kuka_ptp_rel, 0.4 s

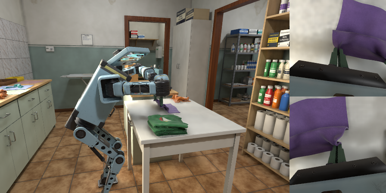R joints 127 35 -91 115 88 -89 80, 476 -124 891, 12 0 -99, -2 -100 -1, 4. L joints 138 24 -103 108 -86 78 -98, 482 62 893, 13 -1 -99, -2 -100 0, 5. Torso joints 337. Base. Camera 7 -1365 1291, 24 94 -25, 97 -25 1

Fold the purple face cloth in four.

R: PTP_REL {A1 -1.83, A2 0.96, A3 -2.38, A4 6.35, A5 -1.42, A6 1.55, A7 5.32}
R: GRIP(0.0)
L: PTP_REL {A1 -1.97, A2 0.37, A3 -1.45, A4 6.20, A5 -2.24, A6 -1.23, A7 5.83}
L: GRIP(6.3)
SET_torso({t1 2.0})
